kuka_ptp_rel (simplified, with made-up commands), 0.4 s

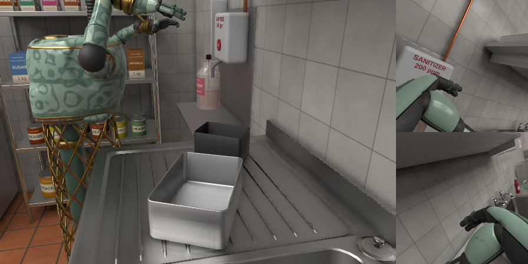R joints 159 83 96 129 -102 -106 124, 318 -311 426, 87 30 -39, 34 -94 3, 72, tips 13 -3 104, 18 80 105, 3 82 105. L joints 143 81 72 143 78 19 -66, 317 59 382, 6 -98 -20, -96 0 -26, 81, tips 13 10 103, 18 -89 104, 3 -89 105. Torso joints 732. Camera 207 -1265 421, 17 92 -35, 98 -18 -1

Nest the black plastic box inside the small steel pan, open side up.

R: PTP_REL {A1 -9.87, A2 20.01, A3 -4.44, A4 9.68, A5 -4.59, A6 16.85, A7 -17.26}
R: GRIP(38.1)
R: SET_thumb({thumb_x 0.1, thumb_y 13.5, thumb_z 0.3})
R: SET_index({index_x -0.1, index_y -11.6, index_z 0.3})
R: SET_middle({middle_x 0.1, middle_y -14.2, middle_z 0.1})
L: PTP_REL {A1 -0.05, A2 0.18, A3 -0.06, A4 0.15, A5 -0.12, A6 -0.03, A7 -0.01}
